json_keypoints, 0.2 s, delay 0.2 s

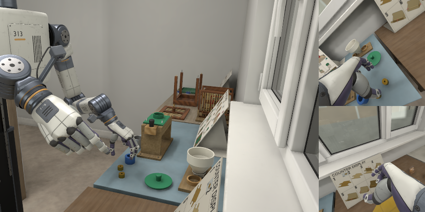R 568 -312 355, 50 50 -71, 71 -71 0, 40, tips 15 9 124, 15 85 125, 6 44 74, -10 40 66, -22 39 59. L 441 110 102, 0 0 -100, -100 -3 0, 67, tips 15 -6 125, 24 -87 126, 7 -88 126, -10 -40 66, -21 -39 59. Base. Camera 818 -763 585, -25 93 -28, 96 27 5
{"right": {"points": [508.1, -371.7, 439.9, 546.5, -290.7, 354.7, 588.9, -332.9, 354.7], "thumb": [15.0, 9.3, 124.4], "index": [15.0, 84.6, 125.3], "middle": [6.0, 43.6, 73.9], "ring": [-9.9, 39.8, 66.2], "little": [-21.6, 39.5, 59.3]}, "left": {"points": [440.3, 111.0, 222.0, 397.6, 109.2, 101.8, 484.1, 111.6, 102.2], "thumb": [15.0, -5.7, 124.7], "index": [24.0, -87.0, 125.7], "middle": [6.6, -87.6, 125.7], "ring": [-9.8, -39.9, 66.1], "little": [-21.1, -39.1, 59.4]}, "base": [0.0, 0.0, 0.000]}

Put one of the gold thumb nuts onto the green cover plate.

{"right": {"points": [507.9, -371.7, 439.9, 546.4, -290.8, 354.7, 588.7, -332.8, 354.7], "thumb": [15.1, 9.3, 124.4], "index": [14.9, 85.0, 125.3], "middle": [6.3, 43.5, 73.8], "ring": [-9.9, 39.9, 66.4], "little": [-21.4, 39.5, 59.3]}, "left": {"points": [439.2, 102.9, 182.7, 395.9, 103.1, 62.7, 482.3, 102.9, 62.7], "thumb": [14.8, -5.7, 124.7], "index": [24.0, -87.7, 125.9], "ring": [-9.8, -39.8, 66.1], "little": [-20.8, -39.1, 59.3]}, "base": [0.0, 0.1, 0.000]}
